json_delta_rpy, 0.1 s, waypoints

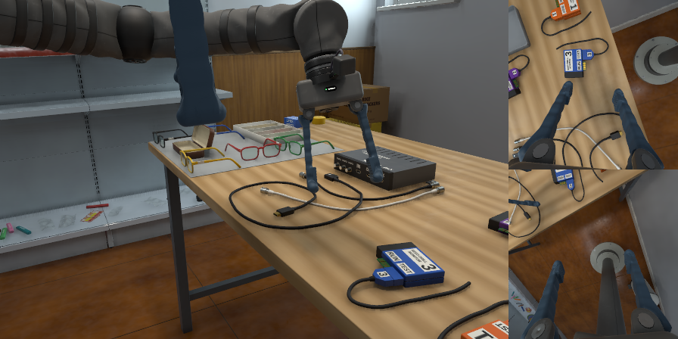R 447 66 299, 6 14 -99, 15 -98 -13, 124. L 645 310 124, 12 -33 -94, -99 6 -15, 84. Camera 486 -294 334, 3 95 -30, 100 -4 -3

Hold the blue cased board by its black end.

{"right": {"position": {"x": -0.3, "y": -0.5, "z": 0.3}, "rotation": {"roll": 0.3, "pitch": 0.4, "yaw": -0.1}}, "left": {"position": {"x": 49.2, "y": -21.9, "z": -20.0}, "rotation": {"roll": 2.2, "pitch": 4.1, "yaw": 5.4}}}
